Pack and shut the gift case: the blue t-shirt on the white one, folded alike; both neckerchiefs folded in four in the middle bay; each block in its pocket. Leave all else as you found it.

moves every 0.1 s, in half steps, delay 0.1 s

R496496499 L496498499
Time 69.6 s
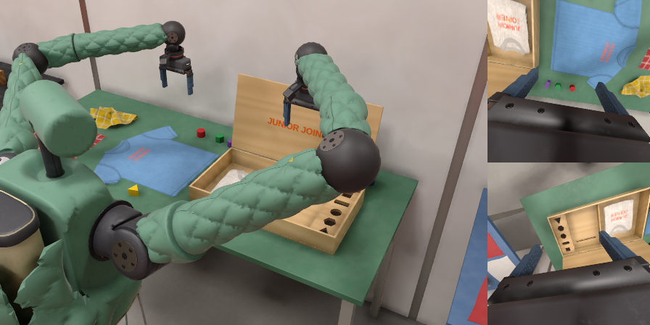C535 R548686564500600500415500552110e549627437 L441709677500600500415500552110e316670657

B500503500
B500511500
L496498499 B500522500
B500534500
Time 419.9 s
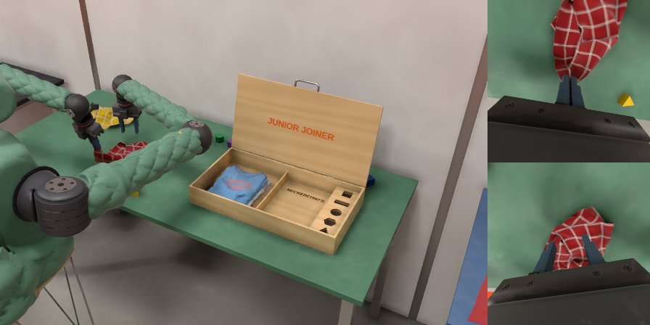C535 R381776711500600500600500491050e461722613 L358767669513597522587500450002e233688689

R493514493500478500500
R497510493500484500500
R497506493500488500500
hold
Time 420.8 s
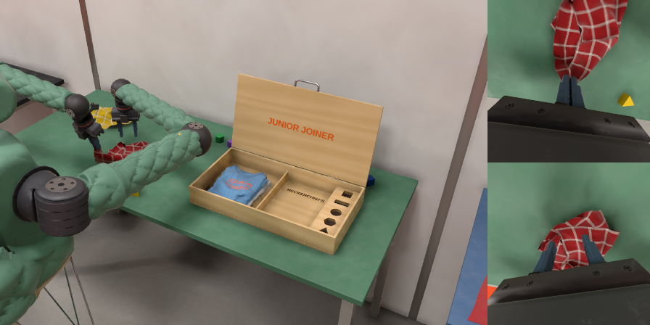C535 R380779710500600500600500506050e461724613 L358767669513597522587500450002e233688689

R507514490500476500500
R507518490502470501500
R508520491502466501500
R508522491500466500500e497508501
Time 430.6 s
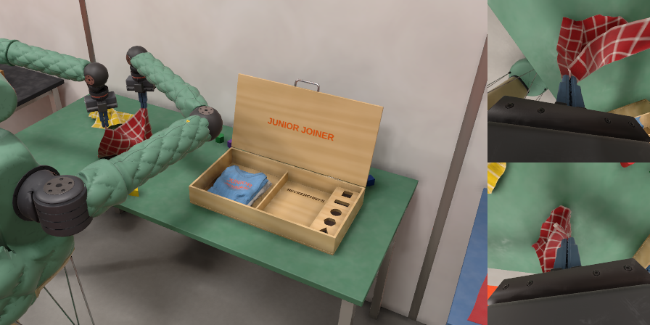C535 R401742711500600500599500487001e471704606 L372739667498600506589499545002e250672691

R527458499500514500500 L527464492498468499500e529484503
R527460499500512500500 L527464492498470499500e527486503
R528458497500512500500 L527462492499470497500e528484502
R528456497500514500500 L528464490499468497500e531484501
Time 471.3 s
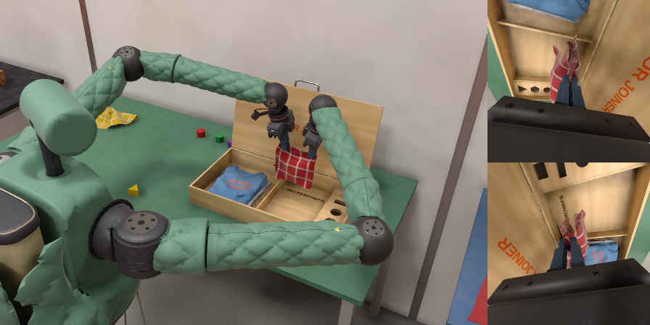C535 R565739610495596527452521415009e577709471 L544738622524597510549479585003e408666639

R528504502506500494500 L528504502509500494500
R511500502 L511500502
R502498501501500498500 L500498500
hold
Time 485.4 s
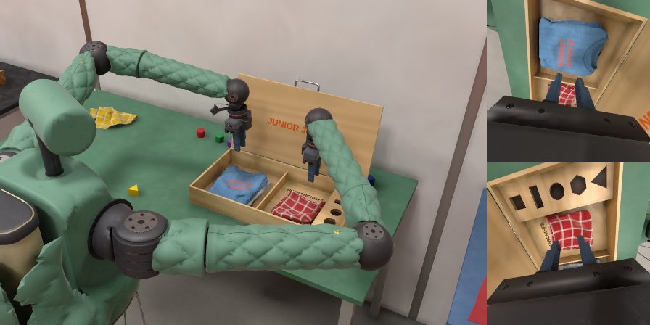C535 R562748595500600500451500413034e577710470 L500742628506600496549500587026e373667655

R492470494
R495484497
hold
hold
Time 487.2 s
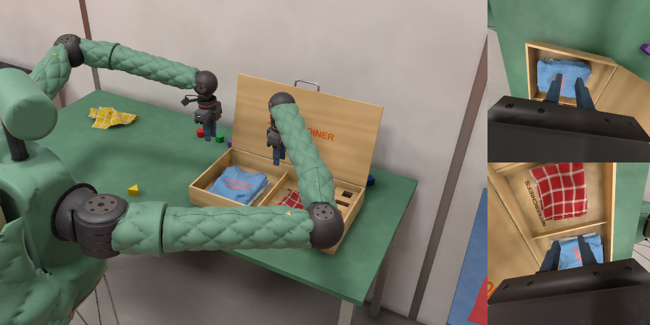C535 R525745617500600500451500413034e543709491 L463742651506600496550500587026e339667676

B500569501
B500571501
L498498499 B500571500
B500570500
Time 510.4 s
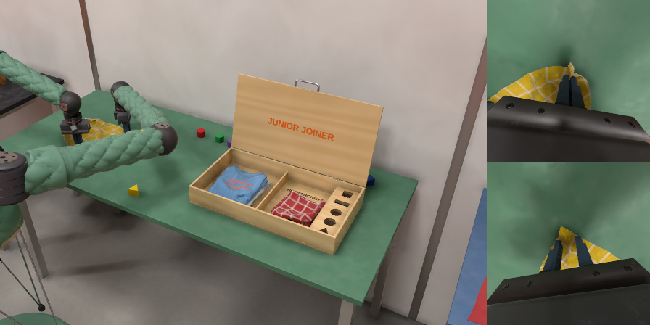C535 R371795739500600500505500400023e429731627 L328788700500600500400500493002e215684729

R501502496500500500497
hold
R501502498500500500497
hold
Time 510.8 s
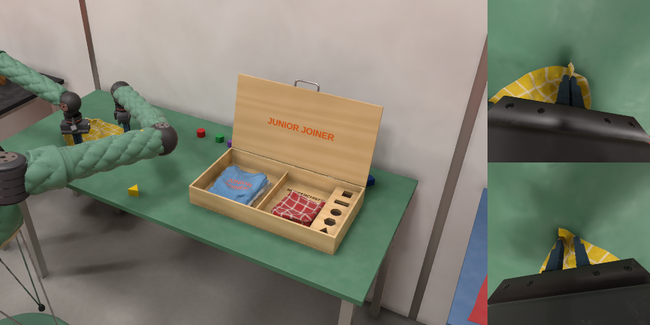C535 R371795739500600500505500400017e429731627 L328788701500600500400500493002e215684729

R501502496500500500497
hold
R501502496500500500497
hold
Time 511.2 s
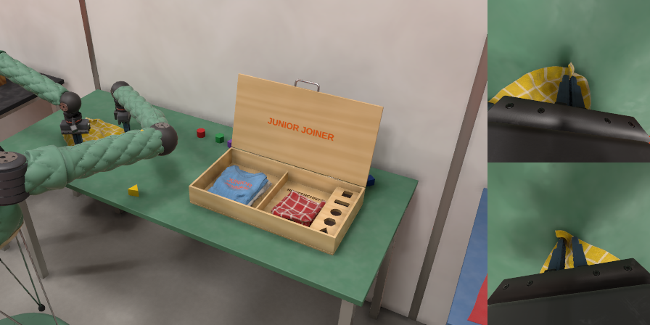C535 R371795739500600500505500400012e429731626 L328788701500600500400500493002e215684729

R499502497500500500497
hold
R501502496500500500497
hold
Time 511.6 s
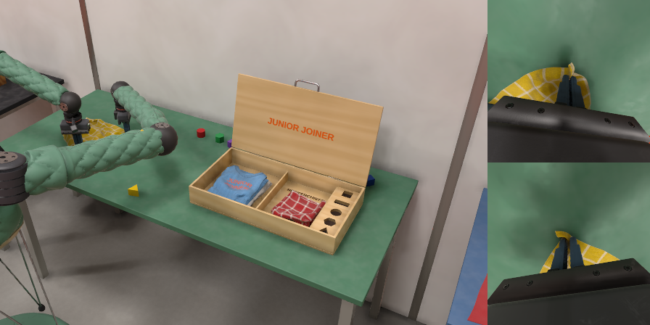C535 R371795739500600500505500400002e429731626 L328788700500600500400500493002e215684729

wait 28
R499500497
R499498497
hold
R501496496
hold
hold
hold
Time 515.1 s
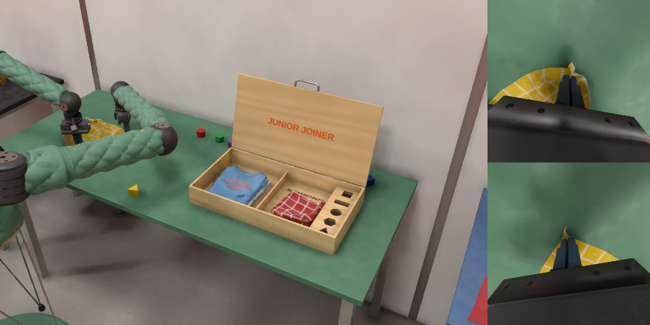C535 R371795739500600500505500400002e429731626 L328788701500600500400500493002e215684729

R497484501 L501490498
R495472504500498500500 L500480500e506490499
R493460507500496500500 L500468500502498501500e503488499
R492452509500496500500 L498460499502496501500e498488499
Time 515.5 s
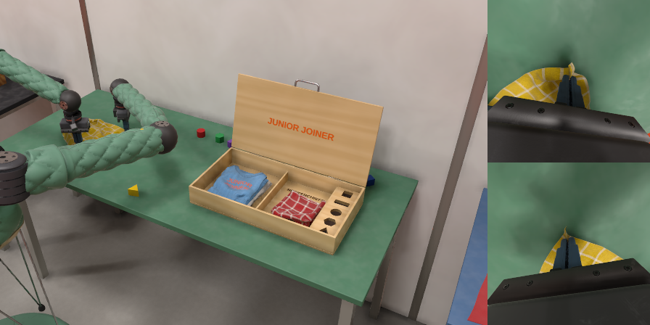C535 R370789740500600500507500400002e428729628 L328784701500600500400500492002e214681728

R491444511500496500500 L498456499500494500500e495486497
R489440509500496500500 L499452502
R488440511502496501500 L499448502500496500500
R490438512502496501500 L500448500500496500500
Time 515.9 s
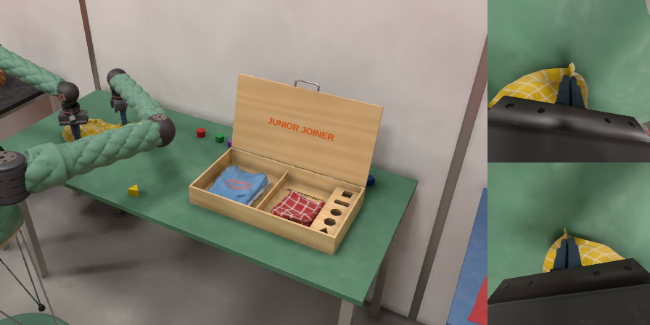C535 R367777743500600500510500400002e427723630 L327774702500600500401500488002e211677727

R488440511500496500500 L501446498500496500500
R487442513500496500500e476472525 L500446500500496500500e499480494
R488440514500496500500 L499448502500496500500
R488438514500496500500 L500446500500496500500
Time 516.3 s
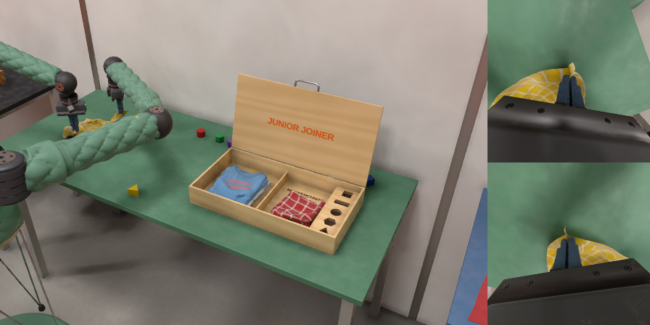C535 R365764747500600500513500401002e424716634 L327763702500600500401500486002e209672725

R487442513500496500500 L498446499500496500500
R487440513500496500500 L500444500502496501500
R488442511500496500500 L500446500500496500500e502480494
R490440512500496500500 L501444498500496500500
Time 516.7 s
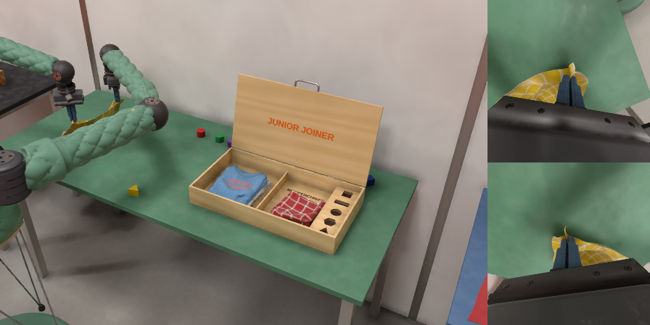C535 R362754750500600500515500401002e420710637 L327753703500600500401500483002e206667723

R492438509500496500500 L501440498500496500500
R492440504500496500500 L501444498499496502500
R497438505502496501500e479470517 L501442498499496502500
R501438503502496501500 L502440497
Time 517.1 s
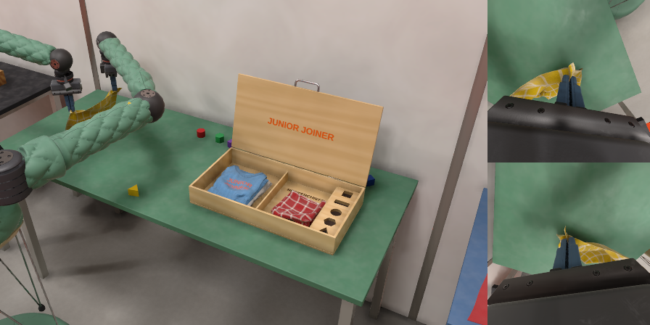C535 R360741752500600500518500402002e417703640 L327741703500600499402500480002e204662721

R505438496 L506440494502498501500
R507438493500498500500 L511440491e514480493
R511440491 L519440486e522476493
R515442488500498500500 L521442483500498500500e525480495
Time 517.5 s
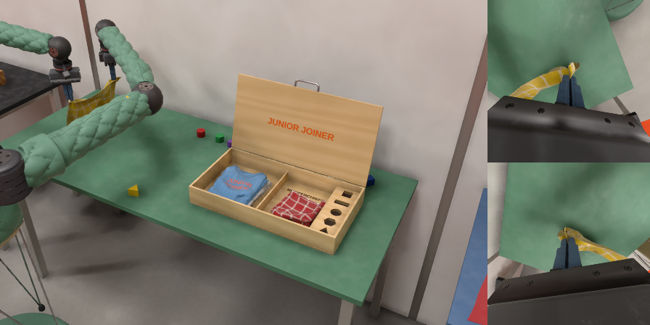C535 R362727751500600500520500402002e417697639 L330727701499600500402500479002e206656719

R520444487500498500500 L525444480e528482497
R523448484500498500500 L527448482e531480497
R521452483500498500500 L527454482
R521460483500498500500e501482498 L524462482
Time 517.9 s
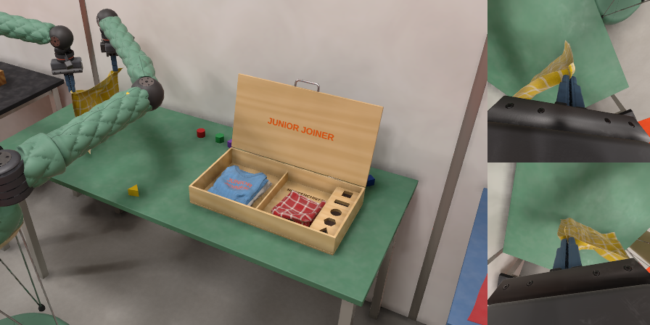C535 R366718749500600500521500402002e419692637 L334718699500600500402500478002e211649717

R518472488e499482497 L517470485
R514478490e497482501 L513476487
Re493492503
R501494496 L502494497
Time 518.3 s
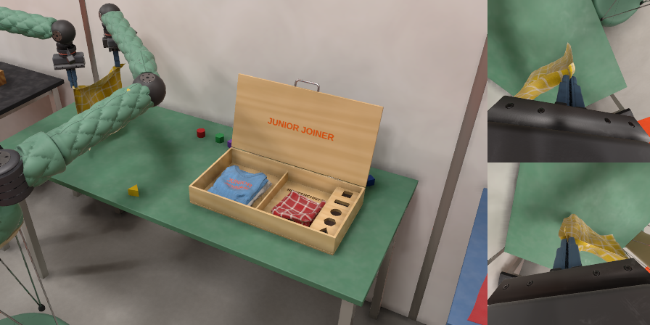C535 R369714747500600500522500402002e421687635 L337714697500600500402500478002e213647716

L501498498500498500500
hold
hold
hold
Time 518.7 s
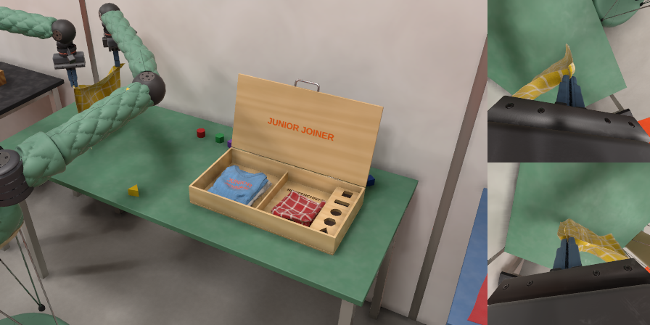C535 R369714747500600500522500402002e421687635 L337714697500600500403500477002e213647716

R501496496
R501496496
R501496496
R501496496
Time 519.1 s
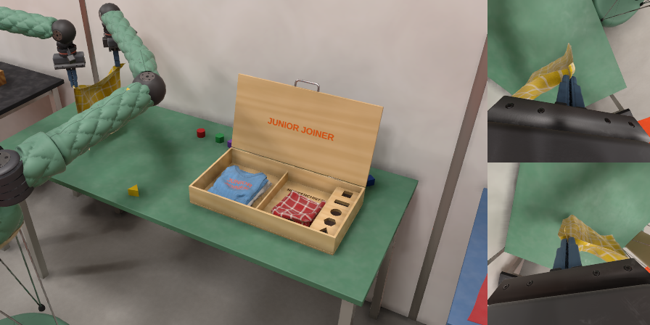C535 R369714747500600500522500402002e421687635 L337714697500600500403500478002e213647716

hold
R501496496
hold
hold
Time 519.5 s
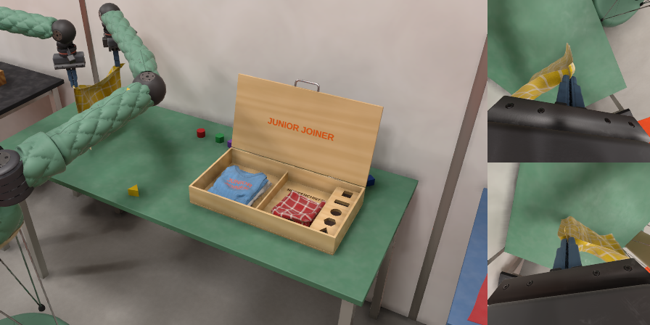C535 R369714747500600500522500402002e421687635 L337714697500600500403500478002e213647716

hold
hold
hold
hold
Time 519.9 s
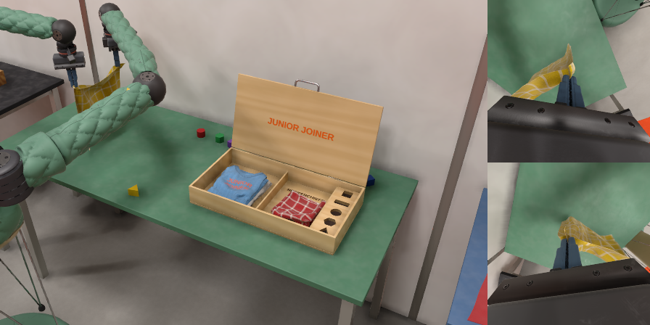C535 R369714747500600500522500402002e421687635 L337714697500600500403500478002e213647716

hold
hold
hold
hold
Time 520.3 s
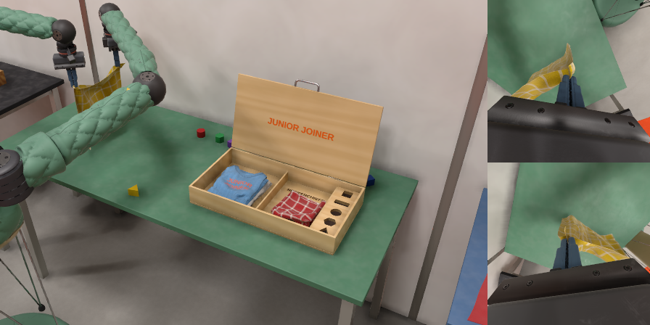C535 R369714747500600500522500402002e421687635 L337714697500600500403500478002e213647716

hold
R511496491 L509498489
R523496484 L520498480
R535498475 L535498473
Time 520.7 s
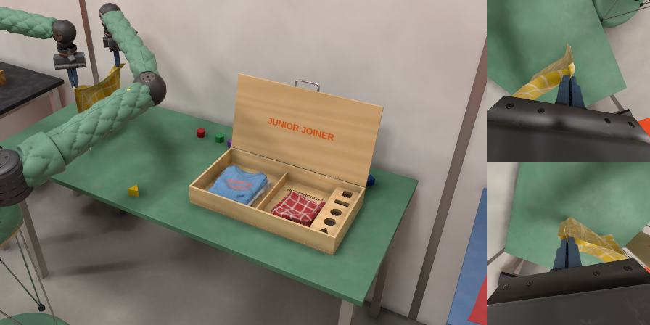C535 R371714746500600500522500402002e423687633 L339714695500600500403500478002e216647716

R544500469 L544498469
R548500467 L548498467
R550500464 L550500464e564496501
R550500464 L551502462e568496499
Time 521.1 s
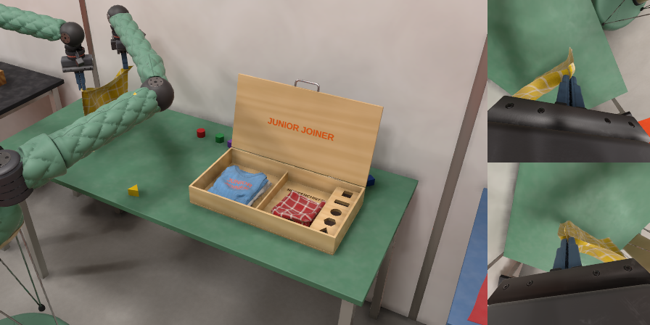C535 R381714739500600500522500402002e430689626 L349714689499600500403499478002e227644716

R550502464 L553504463e568500499
R552506465 L552508465e570504499
R548512467 L548512467
R532524478 L533524476
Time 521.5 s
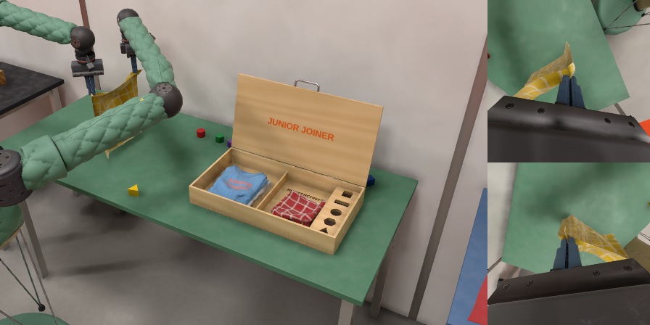C535 R393717732500600500522500402002e438691618 L362717681499600500403499478002e240643715

R509536489e505520496 L508536491
R483542508e491522513 L483542508
R465542520 L463542519
R453536527 L455534525
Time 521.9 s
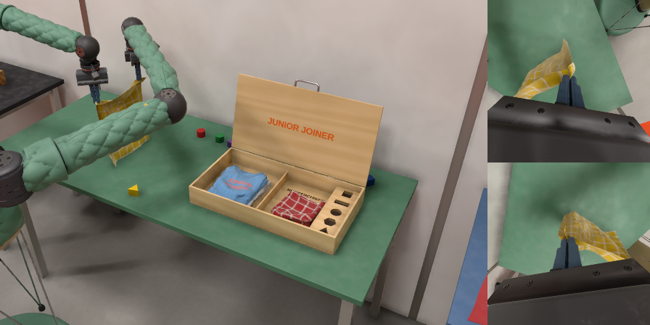C535 R390726734500600500522500402002e438694619 L358726683500600500403500478002e240647717

R451530527 L451532527
R451522527 L451524530e457526515
R451522527 L451522527e456524512
R451522527 L451522527e455526511
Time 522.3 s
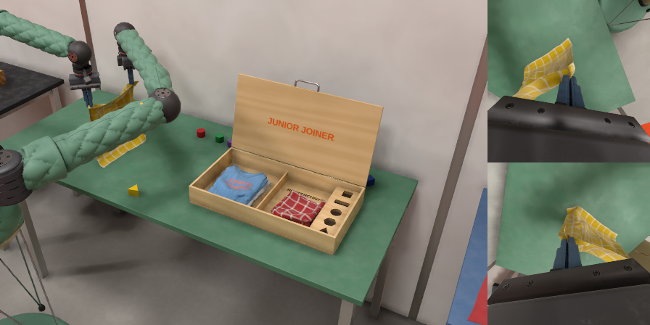C535 R381732740500600500522500402002e432697626 L349732689500600500403500478002e229651719

R450522529 L451522527
R452524528 L452522528
R452526528e457514539 L452526528
R453526527 L453528527e458528508
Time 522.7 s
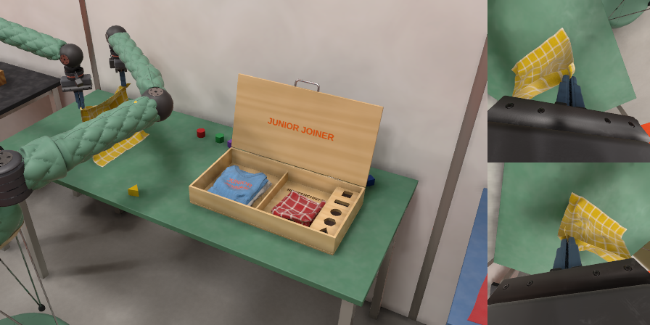C535 R370738746500600500522500402002e425700633 L338738696500600500403500478002e217656721

R453526527 L453528527
R455526525 L456526526
R456532523 L455532525
R456528526 L456528526
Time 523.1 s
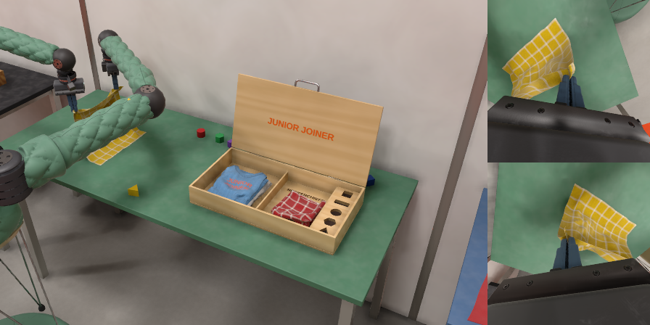C535 R360744753500600500522500402002e417702640 L328744702500600500403500478002e207661721

R455530525 L456530526
R456530526 L456532526e463528502
R456530526 L456530526e461528501
R457530525 L456530523e464530500
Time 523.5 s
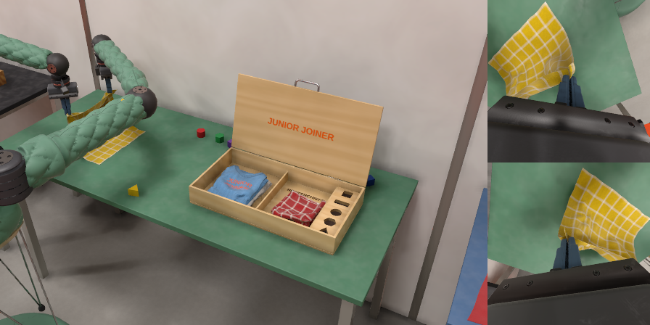C535 R349752760500600500522500402002e408706646 L317752709500600500403500478002e197666721

R458532523 L458532523e464532500
R458536523 L460534524e467532500
R461536522 L463536523e468532501
R467536517 L469538518e477530502
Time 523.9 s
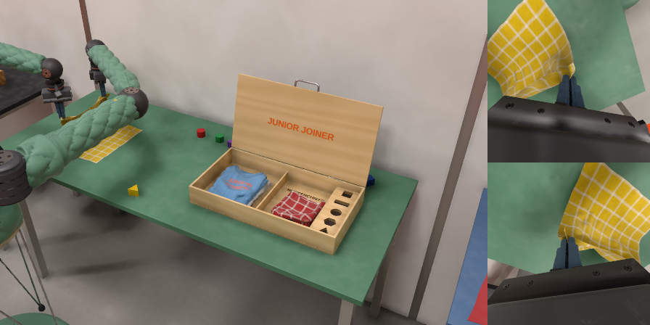C535 R341760765500600500522500402002e399710651 L309760714500600500403500478002e188672720

R476534511 L476534511
R487528506 L486528507
R493518503 L493518503
R497506501 L497508501
